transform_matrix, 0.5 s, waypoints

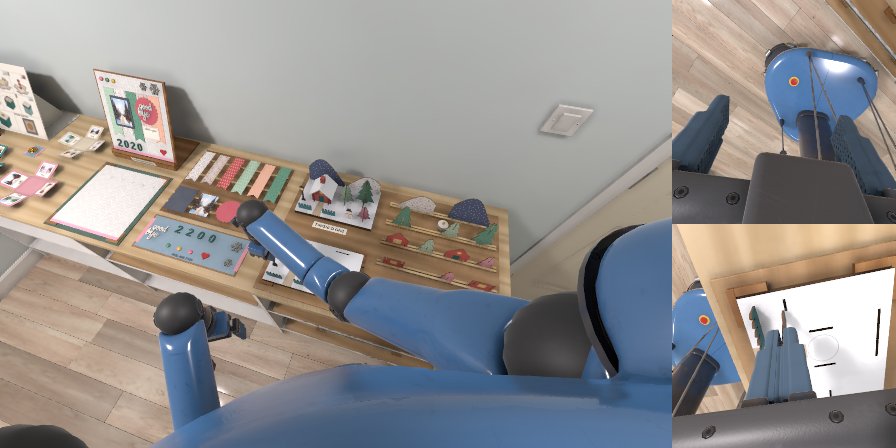R 524 96 110, 0 -1 -100, 86 -50 0, 3. L 299 232 156, 0 -1 -100, 0 -100 1, 94. Base. Camera 99 -15 898, 53 -12 -84, -22 -98 0
right matrix: 0.502 0.865 -0.002 0.524 0.865 -0.502 -0.009 0.096 -0.009 0.002 -1.000 0.110; gripper: 0.003
left matrix: 1.000 0.000 -0.001 0.299 0.000 -1.000 -0.006 0.232 -0.001 0.006 -1.000 0.156; gripper: 0.094
base: 0.000 0.000 0.000

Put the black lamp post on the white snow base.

right matrix: 0.495 0.869 0.006 0.529 0.869 -0.495 0.027 0.100 0.026 -0.008 -1.000 0.107; gripper: 0.000
left matrix: 1.000 0.000 0.000 0.299 0.000 -1.000 0.000 0.231 0.000 0.000 -1.000 0.156
